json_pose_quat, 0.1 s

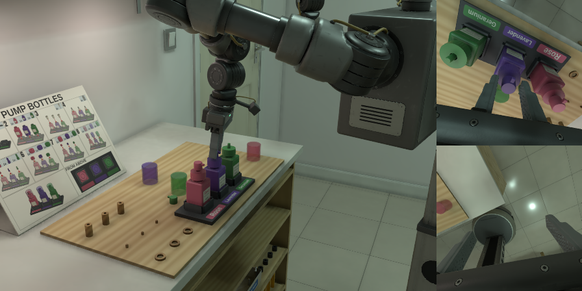R 488 -311 298, 0 0 -100, 0 -100 0, 110. L 435 250 148, 12 6 -99, -42 91 0, 34. Base. Camera -285 1118 595, 59 -72 -36, -77 -63 0
{"right": {"position": [0.488, -0.311, 0.298], "rotation": [0.000, -1.000, 0.000, 0.000], "gripper": 0.110}, "left": {"position": [0.435, 0.250, 0.148], "rotation": [0.066, -0.216, 0.974, 0.016], "gripper": 0.034}, "base": [0.000, 0.000, 0.000]}

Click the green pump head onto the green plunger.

{"right": {"position": [0.489, -0.311, 0.298]}, "left": {"position": [0.436, 0.251, 0.162], "rotation": [0.065, -0.220, 0.973, 0.016]}}
